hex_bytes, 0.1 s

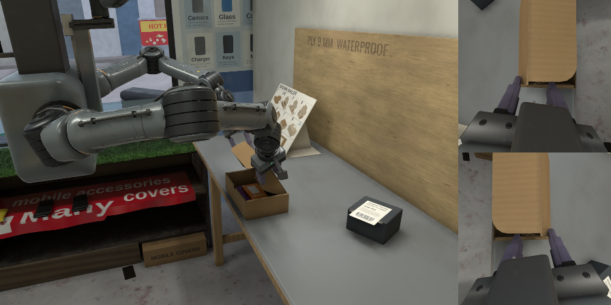R 110 485 1000, 8 83 55, 84 -35 42, 48. L 43 485 1217, 37 83 -41, -93 36 -12, 48. Base. Camera 637, -1 37 93, 100 3 0

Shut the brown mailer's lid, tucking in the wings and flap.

7F87A78377A07F37CD7C87FD8578328527E98367E0800800800
